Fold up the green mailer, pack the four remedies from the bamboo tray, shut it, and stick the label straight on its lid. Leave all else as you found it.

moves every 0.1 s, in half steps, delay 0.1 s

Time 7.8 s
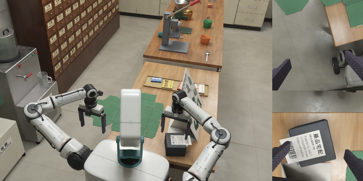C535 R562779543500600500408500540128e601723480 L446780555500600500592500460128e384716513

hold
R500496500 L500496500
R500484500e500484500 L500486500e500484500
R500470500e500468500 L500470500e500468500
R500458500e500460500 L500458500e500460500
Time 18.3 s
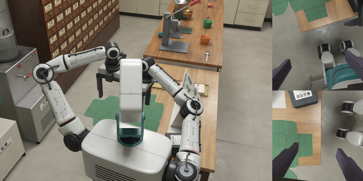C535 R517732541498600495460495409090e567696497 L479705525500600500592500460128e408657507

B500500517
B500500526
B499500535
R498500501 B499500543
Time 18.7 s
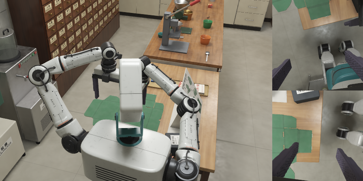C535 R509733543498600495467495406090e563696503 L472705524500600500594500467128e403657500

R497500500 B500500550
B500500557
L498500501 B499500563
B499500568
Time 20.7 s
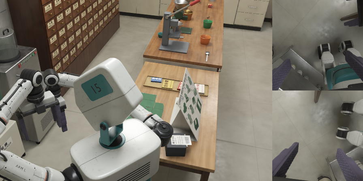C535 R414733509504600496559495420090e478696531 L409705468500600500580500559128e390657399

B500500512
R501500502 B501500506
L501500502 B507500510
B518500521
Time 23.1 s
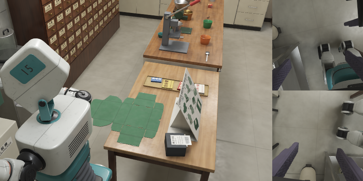C535 R321732499505600498593494464090e363696551 L339705461500600500536500593128e361657392

L498500501 B531499462
R500502500 B535499457
B539499452
B543498447
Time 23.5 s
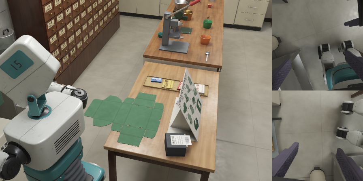C535 R311733519505600497588494452090e359697565 L324705479500600500548500588128e336657408

B547497442
R500500503 L500500503 B550497437
B553497433
L501500502 B556497430
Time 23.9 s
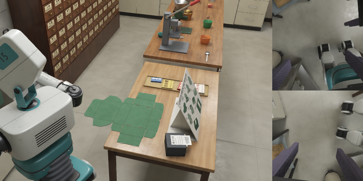C535 R302732546505600496579494438090e357697581 L308705505500600500562500579128e312656428

B559496427
B561495424
B563495422
B564495420
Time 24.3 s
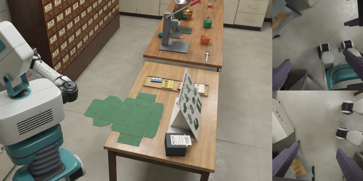C535 R297732585504600495562494422090e359697606 L294705544500600500578500562128e281656468

R501500502 B565495419
B566495418
B566495417
B566495417
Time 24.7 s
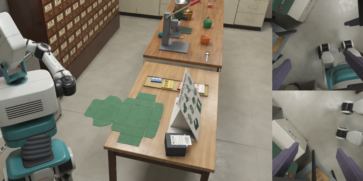C535 R304732634502600494538494407090e371697639 L289705595500600500593500538128e253656532

B566495418
B565495419
B564496420
B562496422
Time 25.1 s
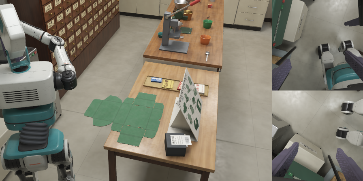C535 R321733674501600494513494401090e387697662 L297705640500600500599500513128e246656588

B560496424
B558496427
B556496431
B553497434
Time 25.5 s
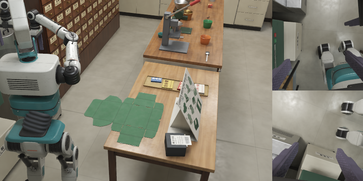C535 R345733705499600494490494401090e406697679 L313705678500600500600500490128e252656638

B550497438
B546498443
R499500498 B542498447
B538498452
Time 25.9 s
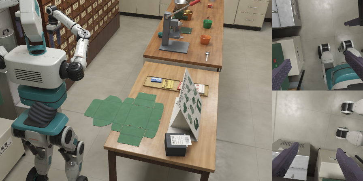C535 R368733725498600494472494404090e424697688 L333705704500600500596500472128e265656677

B534499458
B530499463
B525499469
L499500498 B520499475
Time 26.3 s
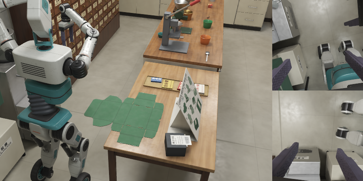C535 R385733736497600494461494408090e436697693 L348705719500600500592500461128e277656700

B515500481
B510500487
R497498500 L497500500 B505500493
hold
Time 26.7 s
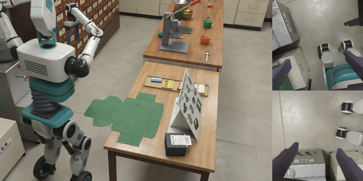C535 R392733740497600495457494410090e441697694 L353705724500600500590500457128e282657708

hold
hold
L500500500
hold
hold
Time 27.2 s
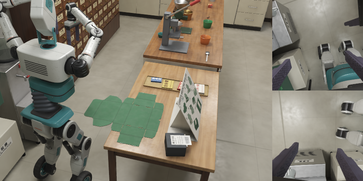C535 R391732739497600495457494410090e441696694 L353705724500600500590500457128e282657708

hold
B501500496
B502500489
B503500482
B504500475
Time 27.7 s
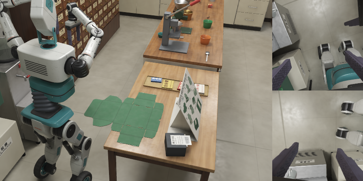C535 R395732739497600495455494411090e443696692 L356705725500600500589500454128e285657711

B506500467
R502500499 B507500460
L503500500 B508499454
B509499448
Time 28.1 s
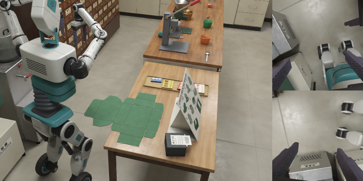C535 R406732738497600495446494416090e448696687 L366705728500600500584500446128e292657719

B510500442
R503500500 B511500437
B512499433
L503500500 B512499429
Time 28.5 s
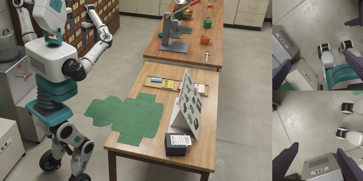C535 R427732732496600496431494428090e458697675 L386705730500600500572500431128e310656734

B513499426
B513499423
B514499420
B514499419
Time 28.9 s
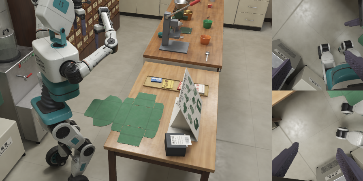C535 R454732717495600497415494448090e470697652 L414705726500600500552500414128e346656751

B514499419
B514499419
B514499419
B514499421
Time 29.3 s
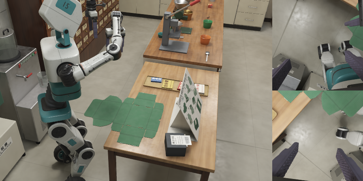C535 R475732697494600498404494471090e474697630 L438705716500600500528500404128e379656758

B514499423
B513499426
B512499429
B511499434
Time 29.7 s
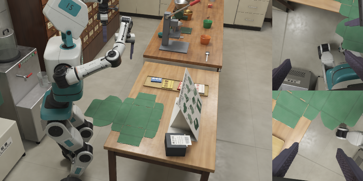C535 R490732675494600500400494494090e473697610 L458705701500600500506500400128e410656756

B511499438
B510500443
B509500449
L498500501 B508500455
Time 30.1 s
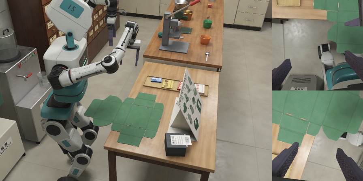C535 R497732655494600501401494512090e469697595 L470705687500600500488500401128e433656749

R498500501 B506500462
B505500469
R500500503 B504500476
B503500483
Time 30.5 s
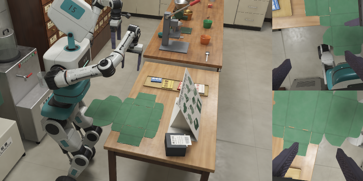C535 R499732645494600501402494521090e466697588 L476705679500600500478500402128e443656745

L500500503 B502500490
hold
hold
R516524464e497498462 L516498515495498496488
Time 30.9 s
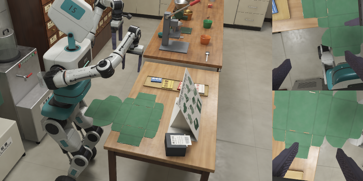C535 R500732643494600501403494524090e465697585 L477705677500600500476500403128e447657744

R530548426e491496427 L532496531488496494475
R537556411e487492421 L538496534486494495500
R535554412500502500500e484492430 L534496537488494494463
R536554414e486504441 L533498538488496494500
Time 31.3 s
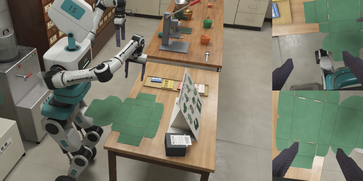C535 R507744625494600501403494524090e462695570 L484704685505599491480492402096e446663753

R537556416 L533500538488496494482
R539558417 L532502536488496494500
R540560419500502500500 L529504536488498494488
R541562420 L529506536488498494500
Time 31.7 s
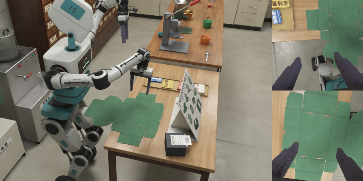C535 R515757606494600502403494525090e461702560 L491705693509598481481483403066e445671761

R543562424 L530508538489498495487
R543562424 L527510537489498495500
R542562422499502498500 L526514536491500494488
R542560422 L525516534491500494500
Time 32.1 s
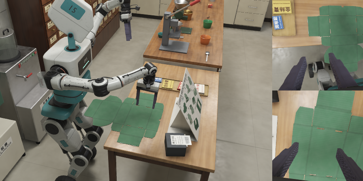C535 R525771589494600502404493526090e461710557 L497707701513595472481475405041e445681768

R541556428 L521514529489500495500
R525536457 L513510518
R508512487 L505504506
hold
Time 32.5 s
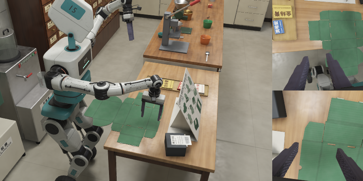C535 R530779579494600502404494526090e462714558 L501709705515593467481470406041e444686771

hold
hold
hold
R501498502
hold
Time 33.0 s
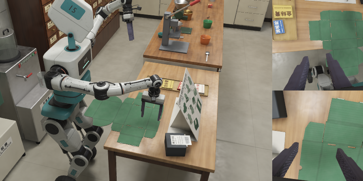C535 R530779579495600502404494526090e462714558 L501709705515593468481471406041e444686771

hold
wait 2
L504502502499498498500
L510508507498498497500
R501500502 L518514514494498495500
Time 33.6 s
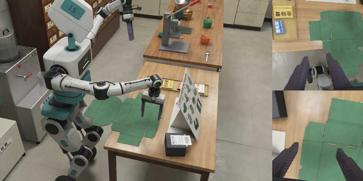C535 R530779579495600502404494526090e462714558 L501709706516593468481471406041e444687772

L525520517491496494500e492530516
L531526519490494493500e489536518
L535534521490496490500e490546520
L540542520488496487500e490556520
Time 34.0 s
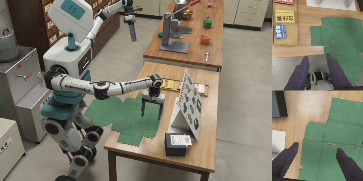C535 R530779579495600502404494526090e462714558 L507714710522590462482465408041e442696775

L545548514485498486500e491564519
L548554507485500486500e496572515
L549560496484502485500e504580509
Re498498501 L552564479484504482500e508588504
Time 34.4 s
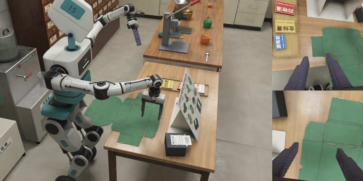C535 R530779579495600502404494526090e462714558 L517726712531582452479457412041e442712779

L550566461485508479500e516590495
Re500494500 L547562439483514477500e527590486
L539562424485520479500e532588476
R500498500 L528556413489526481500e539582469
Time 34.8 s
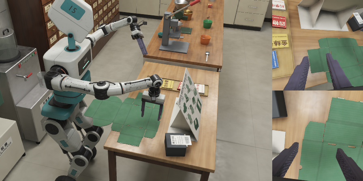C535 R530779579494600502404494526090e462714558 L527739704538571441467451419041e445726778

L516556407491532484500e544570463
L504556403495536486500e545556460
L496554399498540487500e548544457
L488550395501542484500e552536452
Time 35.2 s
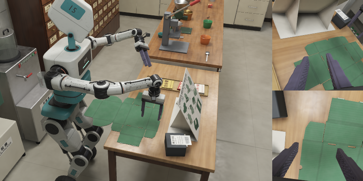C535 R530778579495600501404494526090e462713558 L531753680528562427439452436041e457744767

L480546391501544482500e552528449
L473542388501546482500e552516449
L468540392503546480500e553510447
L462536397505544479500e550506446
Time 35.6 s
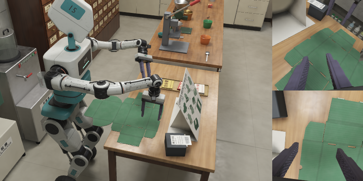C535 R530778579495600501404494526090e462713558 L527762658511561421418461458041e467748758

L459534403506542478500e547500446
L459532413506540478500e544494448
L459530423506540478500e541488450
L460528435507536480500e536486454
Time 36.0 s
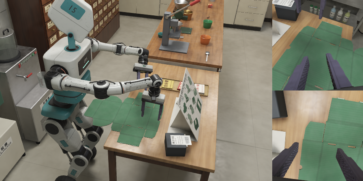C535 R530779579495600501404494526090e462713558 L516770634493564424403479491041e480748743

L461524444506532481500e531484458
L469524454507528482500e527482463
L474522464507524485500e522484466
L477518472505522486500e517488473
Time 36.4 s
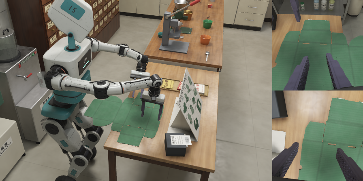C535 R530779579495600502404494526090e462713558 L509776622485570430401493515041e486744734

L483514480505516489500e513488481
L488510487502510493500e509492486
L492504493502506496500
hold
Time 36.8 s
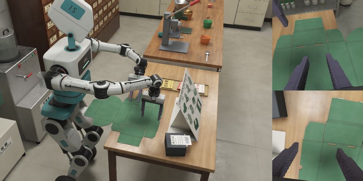C535 R530779579495600502404494526090e462713558 L505779618482573434403500525041e488743731

L500500500
hold
hold
R508532511 L493526473
R515564521 L484552445
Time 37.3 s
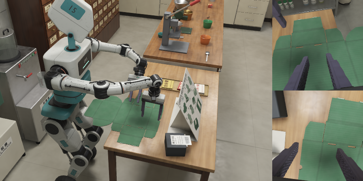C535 R531779579495600502404495526090e462715560 L505779618483573434403500526041e488744729

R517578523 L484564435
R517576520 L485564439
R512576516 L484568447
R505574511 L489570458
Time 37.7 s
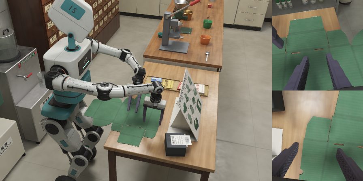C535 R534796584494600502404494526090e465724568 L501794604482573434404500526041e488751717

R502556503 L495554476
R501532502 L497536492
R500512500 L499524498
R500504500 L500518497e499502498
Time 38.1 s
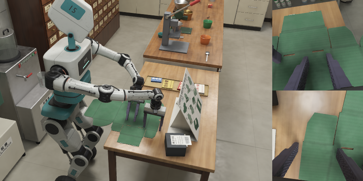C535 R534807585494600502404494526090e465729571 L500805599482573434403500526041e486755714

hold
L500514500
hold
hold
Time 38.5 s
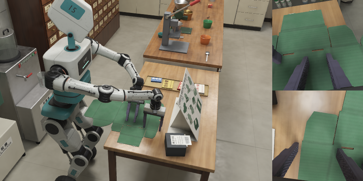C535 R534807585495600501404495526090e465729571 L500805599482573434403500526041e487755714

hold
hold
R502502496
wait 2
R493502500 L500518497
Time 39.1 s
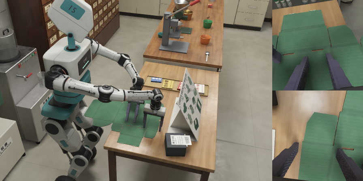C535 R534807585495600502404494526090e465729571 L500805599482573434403500526041e487755714

R484502502 L501522494
R484502502 L499524496
R487498502e493490478
R486488505
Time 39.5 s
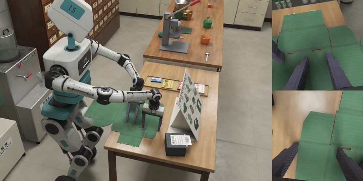C535 R532807585496600501404496526092e463728564 L500805598482572433403500526041e487755714

R483474507
R477464509
R474464512
R477480509
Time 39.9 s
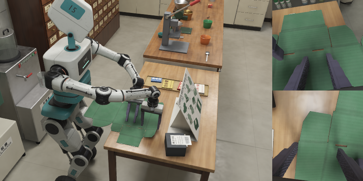C535 R530800585497600500404497527092e462723559 L500805598482572433404500527041e487755714

R484496509
hold
hold
R515516497
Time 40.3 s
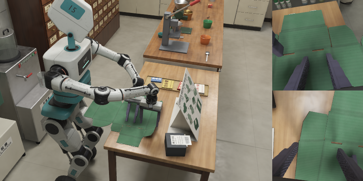C535 R529798585497600500404497527092e462723558 L500805598482572433404500527041e487755714

R535526487
R531528488
R512528493
R502526496500502500500
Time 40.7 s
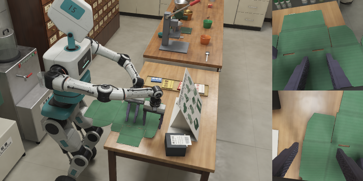C535 R534802584494600502404494526090e465727569 L500805598482572433404500527041e487755714

R499522498
R491518501
R484510505
R482494503
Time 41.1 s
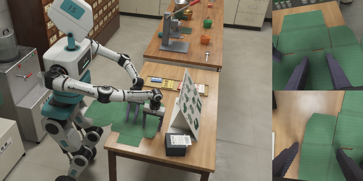C535 R532806584495600501404495527090e464728565 L500805598482572433404500527041e487755714

R487478502
R482470503e494476475
R476464505
R467462509
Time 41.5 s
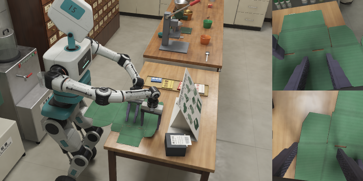C535 R530802585496600501404496527091e462725560 L500805598482572433404500527041e487755714

R458464511
R448472513
R440482516
R436494517
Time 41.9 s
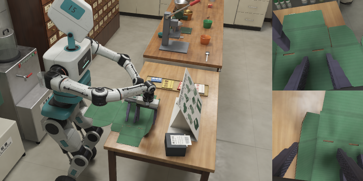C535 R521792587497600501404497527091e457720549 L500805598482572433404500527041e487755713

R434504518e481492467
R439516518
R445526516
R454534511
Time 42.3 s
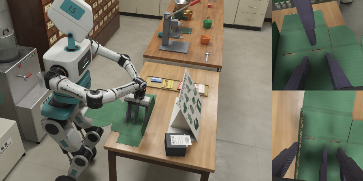C535 R508793591497600501404497527090e452719542 L500805598482572433404500527041e487755714

R464538509
R476530505
R481528504
R482530503
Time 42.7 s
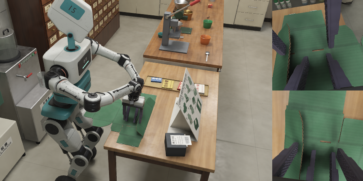C535 R503797592498600501404498528091e451721539 L500805598482572433404500527041e487755713

R485534503
hold
R488526501
R493512500
